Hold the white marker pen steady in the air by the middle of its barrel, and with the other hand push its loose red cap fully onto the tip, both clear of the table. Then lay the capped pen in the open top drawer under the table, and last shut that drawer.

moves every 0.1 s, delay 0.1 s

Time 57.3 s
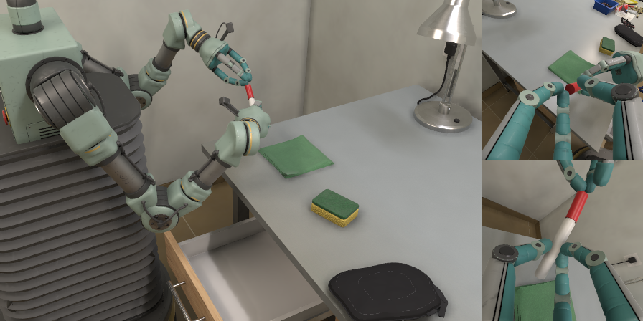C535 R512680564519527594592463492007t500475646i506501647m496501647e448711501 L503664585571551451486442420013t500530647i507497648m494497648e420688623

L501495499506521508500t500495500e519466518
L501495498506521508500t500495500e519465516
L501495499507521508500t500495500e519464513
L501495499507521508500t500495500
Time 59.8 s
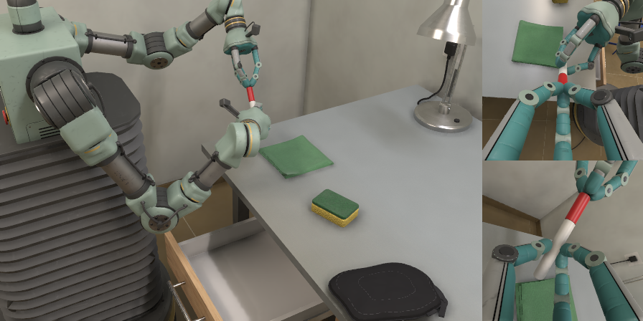C535 R512681563520528594592462492007t500476646i505501647m495501647e448711500 L505665581521573435451450428000t500509647i507498648m494498647e436661628

L499505494m506502497
L499506493
L499508491t500496498
L499508491i494503497
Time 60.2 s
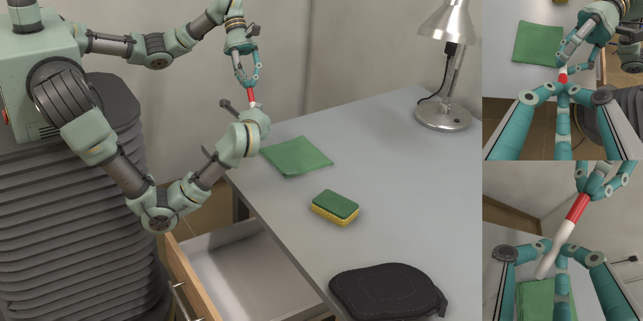C535 R512682562520528594592462492007t500476646i504501647m495501647e448711500 L505665581521573435451450428000t500509647i507498647m494498647e436661628

L499508491m505502497
hold
hold
Ri467483468 Lt500497498
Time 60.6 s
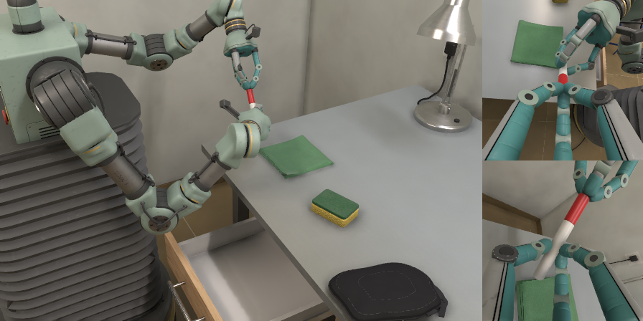C535 R512682562520529594592462492007t500476645i504500646m494501647e448711500 L506666580521573435451450428000t500509647i506498647m493498647e435662627

hold
Rt500526486 L499504495i495502497
L497499499
L496493505
L494487509
Rt500525487 L494485512
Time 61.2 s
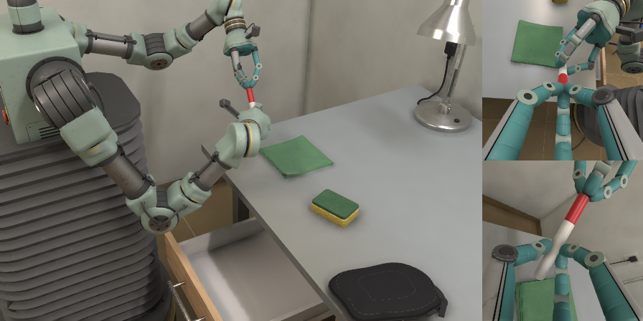C535 R512681563519527594592462492006t500476645i504501647m495501647e448711500 L505665581521573435451450429000t500509646i506498647m494498647e435661629

Rt500523489i468484471m532483471 L495487510
Rt500517492i474487479m526487479
Lm505502497
hold
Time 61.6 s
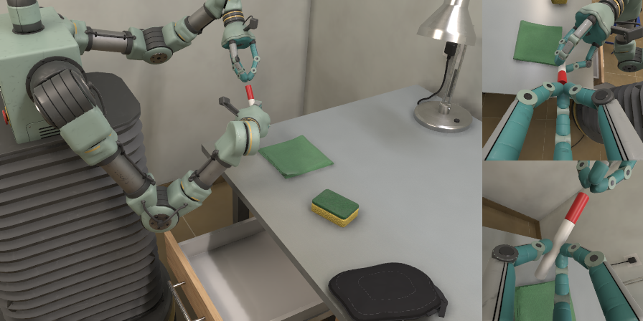C535 R512680564519527594592463492007t500476645i505501647m495501647e448711501 L504661584520573435451450429000t500509646i506497647m494497647e435658631

hold
R496500486497501502500 L497492506t500499499i498502498m503501498
R492502472494503504500 L494486513501499500500t500509500i508496500m493495500e499492507
R488505454490504506500 L487483520503497498500t500519500i518490500m482489500
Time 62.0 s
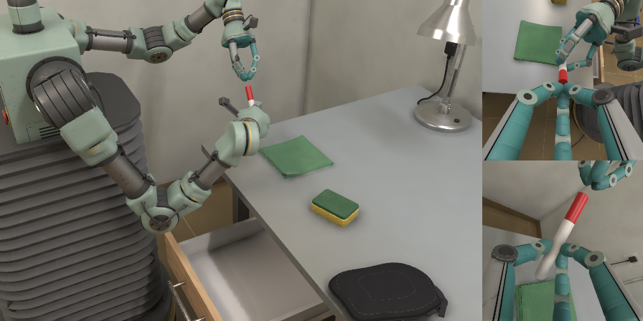C535 R511680562520528594593464492007t500476645i505501647m495501647e448711500 L504661585520573435451450429000t500509646i507497647m493497647e435658632

R485507445488505507500e503498439 L480485523506495496500t500521500i521488500m479487500
R484507439487506508500e502493431 L473490525508493494500
R483507438486506509500e499488429 L470495526510492494500i509494500m491495500
R482507437486506509500e496483426 L469499526511491493500i503497500m497498500
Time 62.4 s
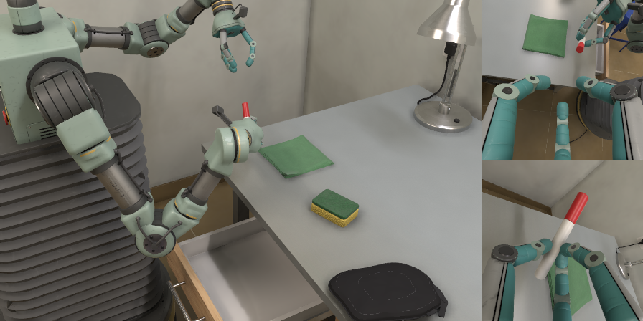C535 R506684540523545586595471490007t500476645i505501647m495501647e449710473 L496656594529577443454459421045t500531646i527486646m473485646e428657642

R481507436486506509500e492479426 L469500525511491493500i500499500
R481508436486506509500e487476428 L468501525511490493500
R481508436486506509500t500519491i472486476m527486477e484473431 L468500524511490493500
R481508436486506509500t500522490i470485473m530484474e480470436 L468500525512490493500t500499500i499500500m501501500
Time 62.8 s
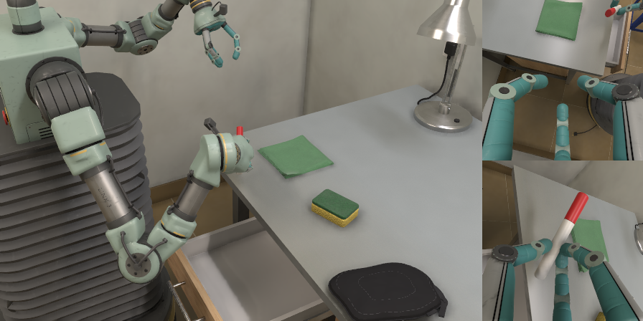C535 R501687520523559577597479487007t500476645i505501647m495501647e446704454 L487657602541580456460472413047t500531646i528485647m473484647e421659649

R481508436486506509500t500518492i474487479m526487479e477469441 L469501525512491493500
R482509437486506509500t500520490i471485475m529485475e475469448 L470501524511491493500e469497524
R483512439486506509500t500523489i468484471m531484472e475471456 L472501522510492493500e468493524
R486521444486506509500t500526487i466483467m534482468e474479468 L476501519509493494500
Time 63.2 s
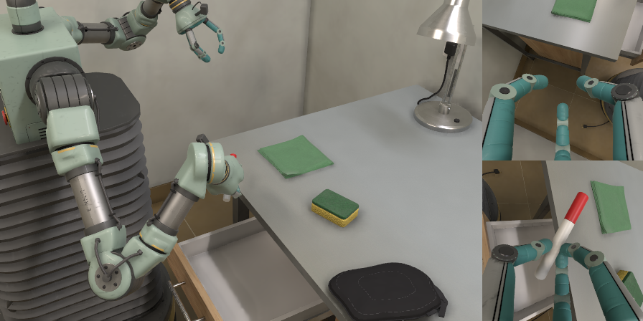C535 R494692495521575563598488482007t500476645i505500647m495501647e435692429 L476657612553581474470489405045t500530646i527485646m474485646e407658660

R490532450486506509500e475489480 L480500515507494496500
R495545463487505508500e478504497 L488499509504496498500
R499555476489504507500t500523489i469484471m531484472e482517512 L494499504502498499500
R503561490491504505500t500525487i466483467m534482468e486529526
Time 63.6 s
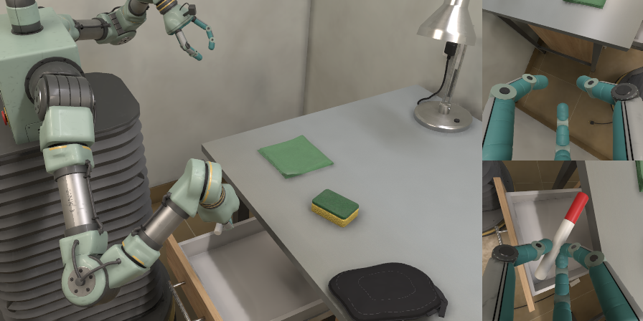C535 R491706480517585550597494477007t500476645i505501647m495501647e427691426 L471658616558580482475497403045t500530646i527485646m474485646e401657664

R506564498493503504500e490535535
R508564504493503503500e493537542
R509564506494502503500e495535547
R510564507494502503500e497533551
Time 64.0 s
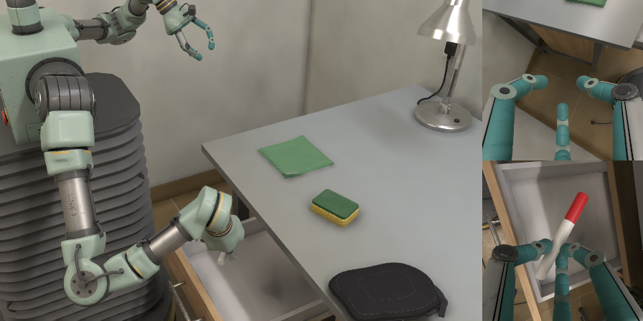C535 R493726480514589543597497474006t500476645i505501647m495501647e424700435 L471658616558580483475497403045t500530646i527485646m474485646e401657664

R510563507494502503500e498530552
R509559506495502502500e499525549
R506553505496502502500e498520544
R503546503
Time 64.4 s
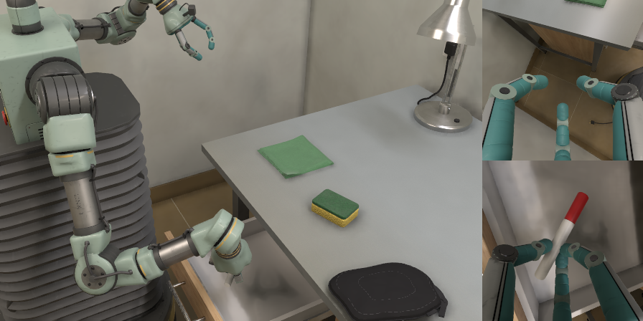C535 R497750482511592537596499472006t500476645i505501647m495501647e422713456 L471658616558580483475497403045t500530646i527485646m474485646e401657664

R501538501
R500524500
L499499500
Rt500520491i471485475m529485476
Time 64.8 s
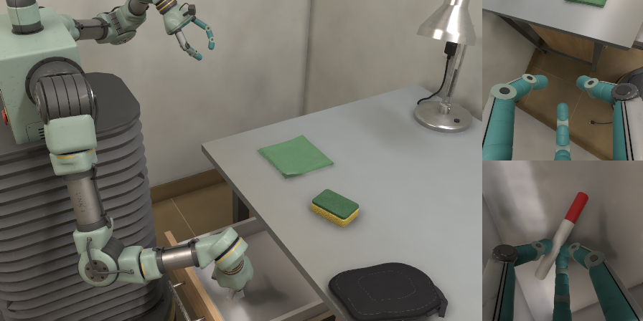C535 R498761482511593536596500472006t500476645i505501647m495501647e421715462 L471658616558580483475497403045t500530646i527485646m474485646e401657664

Rt500517492i474487479m526487479
hold
R499499500
R499503500
R499507500
R500510500
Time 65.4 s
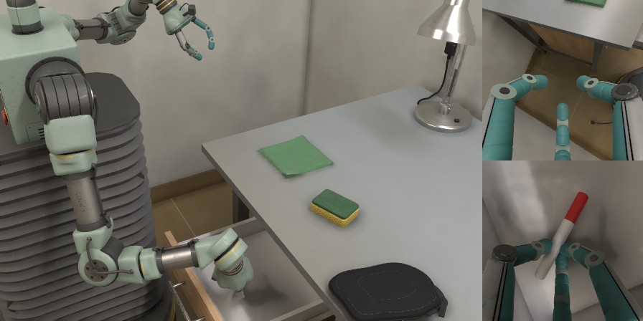C535 R498761482511593536596499471007t500476645i505501647m495501647e421715462 L471658616558580483475497403045t500530646i527485646m474485646e401657664

R500511500
R500511500
R499511500e500502508
R499507500
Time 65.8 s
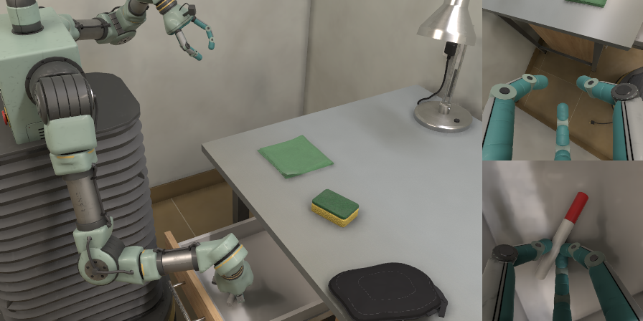C535 R498766482511593536596500471007t500476645i505501647m495501647e421716464 L471658616558580483475497403045t500530646i527485646m474485646e401657664

R499503500
Rt500519491i472486476m527486477
Rt500522490i469485473m530484474
Rt500524488i467483469m532483470
Rt500507496i480491484m519490485
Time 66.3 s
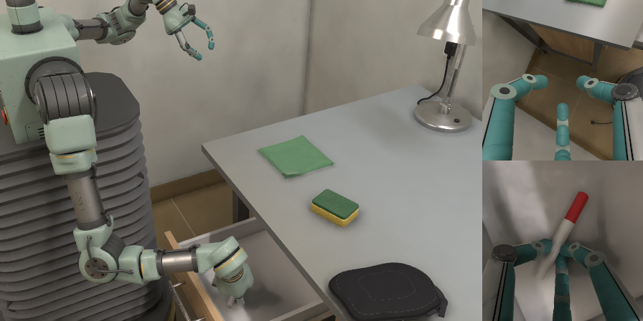C535 R498766482511592536596499471007t500476645i505500647m495501647e421716465 L471658616558580483475497403045t500530646i527485646m474485646e401657664

Rt500483500i504504500m496504500
hold
Rt500483500
Rt500485499m495506502
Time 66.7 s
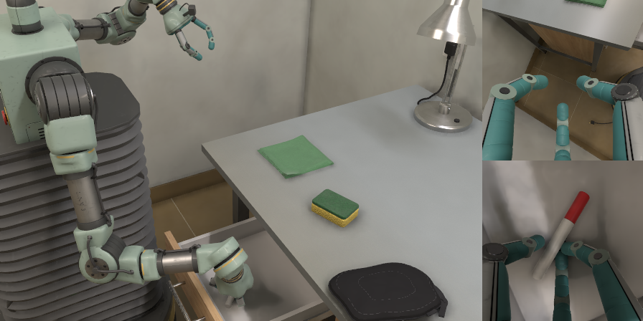C535 R498767482511593536596500471021t500460645i509503647m494502645e421716465 L472658616558580483475497403045t500530646i527485646m474485646e401657664

Rt500491500m493508504
Rt500499501m490510506
Rt500505501m488511507
Rm487511506
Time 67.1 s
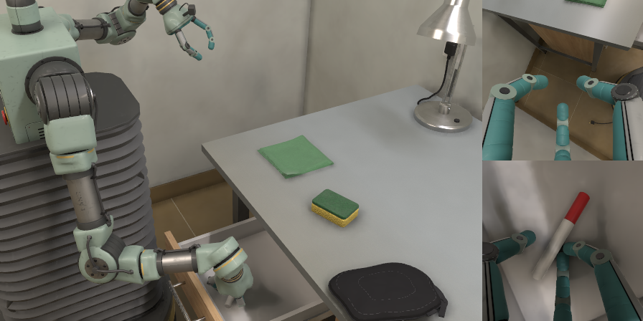C535 R498767482511592536596499471027t500454645i509504647m493505645e421716465 L471658616558580483475497403045t500530646i527485646m474485646e401657664

Rm486510506
Rm485510506
Rm485508506
Rm484506506
Rm484505506
Rm485504506
Rm485503506e500497488
Re500492475
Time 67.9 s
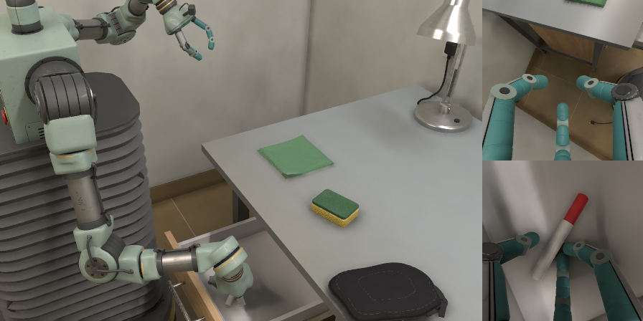C535 R498766483512592537596499471026t500457646i509504647m492505646e421716464 L471658616558580483475497403045t500530646i527485646m474485646e401657664

Re500488465
R498502498500500500500t500500501i498500500m493502504e502485463
R497493497500500499500t500504501i495498499m504498500e501483461
R495479497e499483465
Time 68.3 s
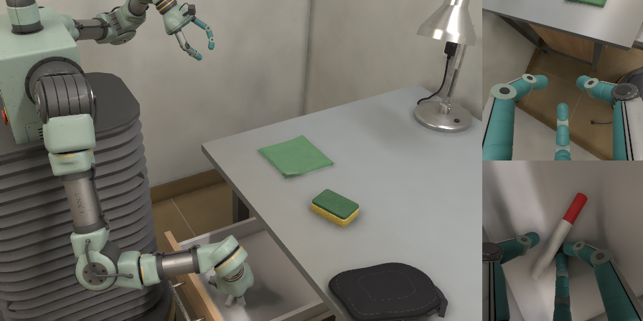C535 R498766482512592536596499471025t500457646i508504647m492504646e421711452 L471658616558580483475497403045t500530646i527485646m474485646e401657664

R493462497501501497500t500504501i496498500m504498500
R492447497501501496500t500505500
R486443495501501493500t500505500
R478444493502502490500t500506500i497499499e471487476
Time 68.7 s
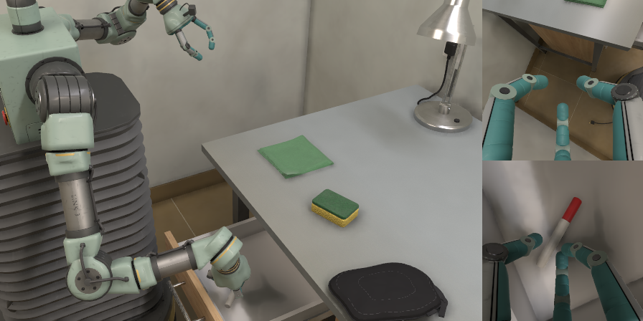C535 R496754481516592536595495470019t500463647i506503648m493503648e418705440 L472658616558580483475497403045t500530646i527485646m474485646e401657664

R467458491503503485500t500505500e445497492
R458475489504504481500t500505500e421506513
R452490487503504478500t500505500e405508532
R449497485503505477500t500505500e399504547
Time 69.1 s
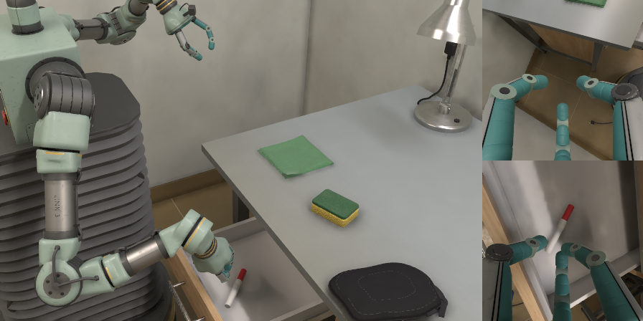C535 R486740478533586539592480467014t500469647i506503648m493503648e395705442 L471658616558580483475497403045t500530646i527485646m474485646e401657664

R449500485503505477500t500505500e401496555
R450501485503505477500t500505500e408485554
R457510487502505478500t500505500e425480549
R467522489502505480500t500505500e445480536
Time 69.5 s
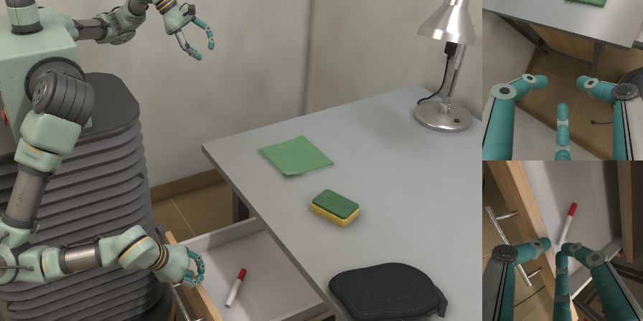C535 R469740473557572539581457461010t500475647i506503648m493503648e363702459 L471658616558580483475497403045t500530646i527485646m474485646e401657664

R480535493502504484500t500505500e468485520
R491543496501503487500t500505500e487494507
R504537502500502491500t500505500e503502500
R517525508t500505500e514509495
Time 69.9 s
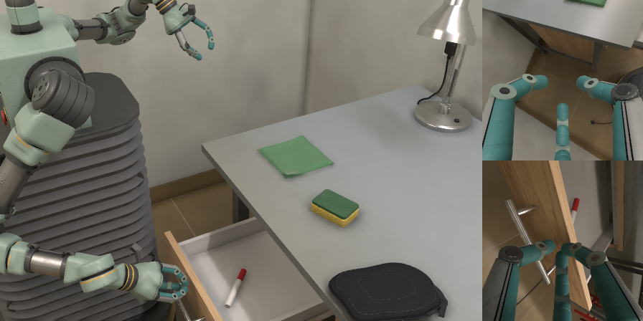C535 R463752471571560538570444456006t500481647i506503648m493503648e355698464 L471658616558580483475497403045t500530646i527485646m474485646e401657664

R530510515t500505500e524513491
R540503520500500499500t500505500e532520497
R548499525t500505500
R554499528t500506499
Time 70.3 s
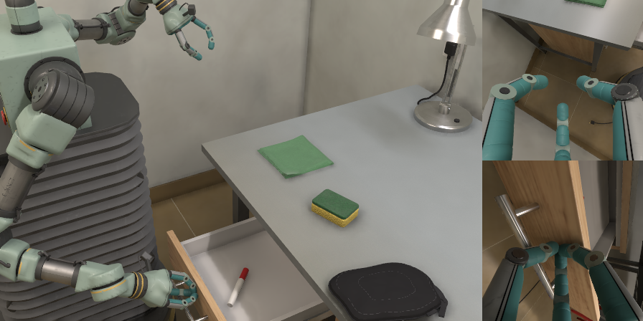C535 R472756476573557537568442456001t500486647i504500646m492502648e364704463 L471658616558580483475497403045t500530646i527485646m474485646e401657664

R555498528t500506499
R555498528t500507499e550528524
R554498527i501501500e551525526
R554498528t500503498i499500499m506498497e552522527
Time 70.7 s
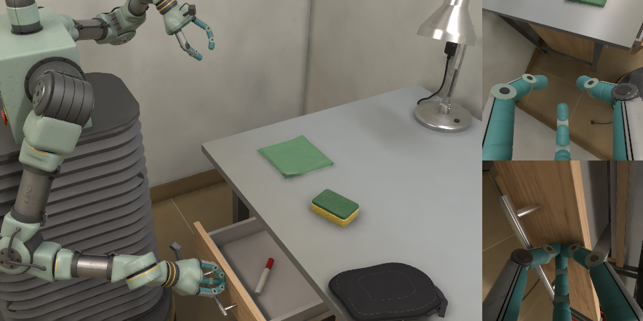C535 R490756485573557537568442456000t500490648i504501647m492503649e380713470 L471658616558580483475497403045t500530646i527485646m474485646e401657664

R554498528t500505497i496498498m509497496e553519525
R555497528i496498498m508496495e554515525
R554497527e554512525
R552497526e553508524
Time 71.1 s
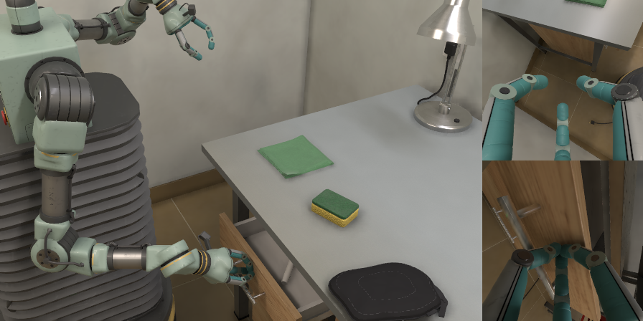C535 R508757494573557537568442456000t500490647i504501646m492502648e398719478 L471658616558580483475497403045t500530646i527485646m474485646e401657664

R545497523
R536497519i497499498m507497496
R527498514t500504497
R521498510i498499498
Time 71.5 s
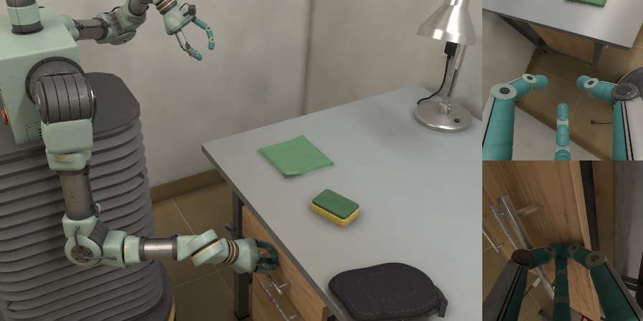C535 R523756502573557537568442456000t500490647i503501646m492502648e411720484 L472658616558580483475497403045t500530646i527485646m474485646e401657664

R515498507
Rt500504498m506497496
Ri497498498
Ri497498498
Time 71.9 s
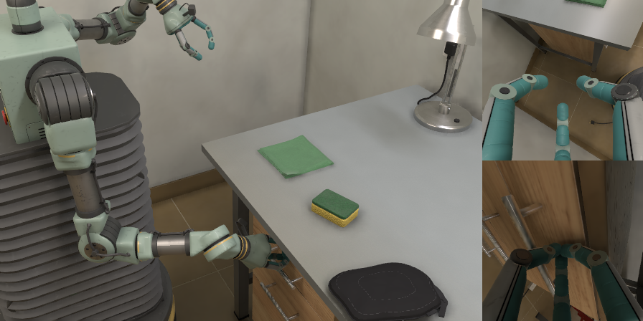C535 R528756504573557537568442456000t500490646i505502646m492502647e415720485 L471658616558580483475497403045t500530646i527485646m474485646e401657664

hold
hold
hold
Ri498498498m505498497
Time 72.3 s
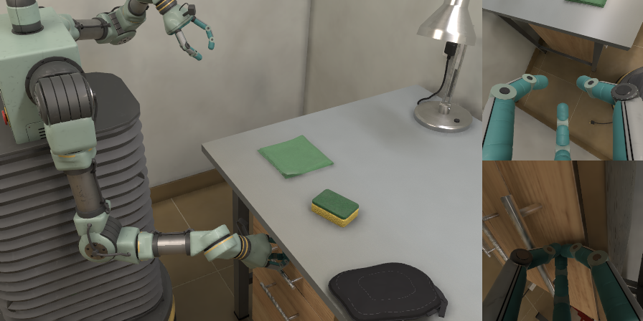C535 R528756504573557537568442456000t500490646i505502646m492502647e415720485 L471658616558580483475497403045t500530646i527485646m474485646e401657664

hold
hold
R488497493t500503499i498498499
R476494487t500497499i505502500m498502499
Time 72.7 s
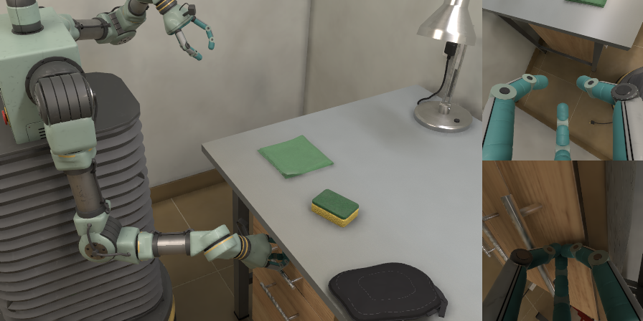C535 R528756504573557537568442456000t500490646i505502645m492502647e414720485 L471658616558580483475497403045t500530646i527485646m474485646e401657664

R462492480t500486500i516508501m487508500e464499487
R456490477t500481500i521512501m481511500
R457491478m483510501
R463492482
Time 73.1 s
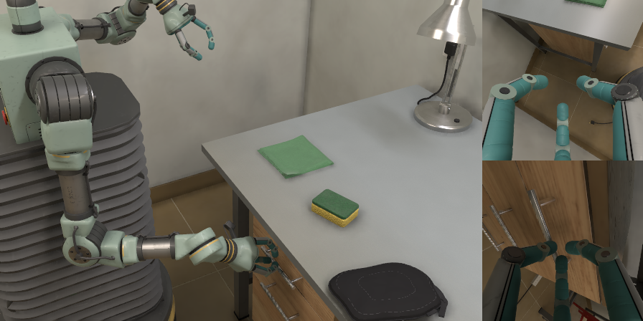C535 R516754498573557537568442456029t500476646i520510646m480509646e401719479 L471658616558580483475497403045t500530646i527485646m474485646e401657664

R477495488i504503500m496503500
R489497494i501501500
Ri499500500m501501500
Rt500501500
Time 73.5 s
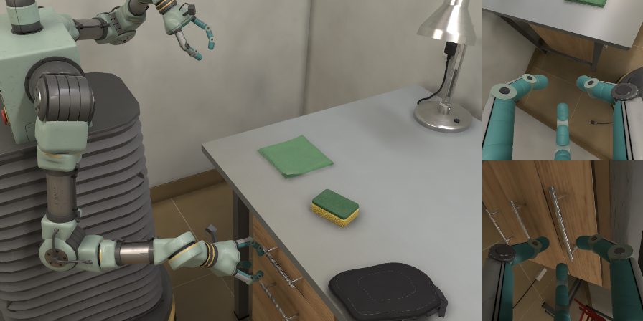C535 R508752494573557537568442455043t500471646i526514646m474514647e395718476 L471658616558580483475497403045t500530646i527485646m474485646e401657664

hold
hold
Ri499500500m501500500
hold
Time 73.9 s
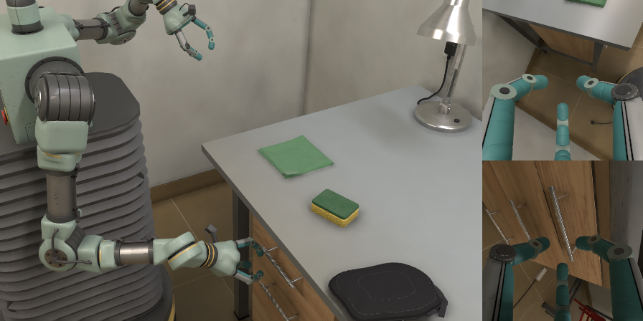C535 R508752494573557537568442456041t500472646i525514646m475514647e395718476 L471658616558580483475497403045t500530646i527485646m474485646e401657664

hold
hold
hold
hold
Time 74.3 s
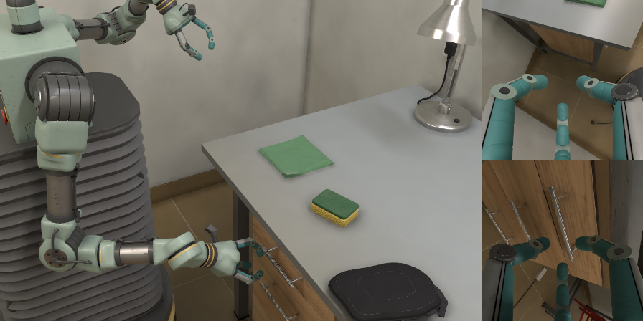C535 R508752494573557537568442456041t500472646i525514646m475514647e395718476 L471658616558580483475497403045t500530646i527485646m474485646e401657664

done
